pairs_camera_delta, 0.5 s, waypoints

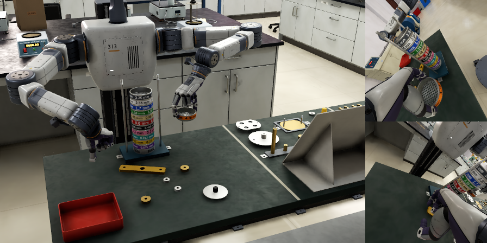R -287 117 1399, 2 89 45, 14 -45 88, 22, tips 17 21 106, 17 73 108, 6 44 74, -10 40 66, -22 39 60. L 13 -40 1601, 6 93 36, 80 -26 54, 74, tips 15 -4 124, 24 -93 126, 6 -93 125, -10 -41 58, -21 -41 52. Base. Camera 800, -1 -90 -43

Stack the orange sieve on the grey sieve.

R: position x=+0 y=+0 z=+0 grip=+1 thumb thumb_x=+0 thumb_y=+0 thumb_z=+0 index index_x=+0 index_y=+0 index_z=+0 middle middle_x=+0 middle_y=+0 middle_z=+0 ring ring_x=+0 ring_y=+0 ring_z=+0 little little_x=+0 little_y=+0 little_z=+0 | L: position x=-14 y=-126 z=-92 rotation rx=+0.0 ry=-24.6 rz=-11.6 grip=-15 thumb thumb_x=+1 thumb_y=-21 thumb_z=-1 index index_x=+0 index_y=+9 index_z=+0 middle middle_x=+0 middle_y=+12 middle_z=-1 ring ring_x=+0 ring_y=-3 ring_z=-2 little little_x=+0 little_y=+0 little_z=-1 | base forward=+0 left=+0 turn_left=+0.0
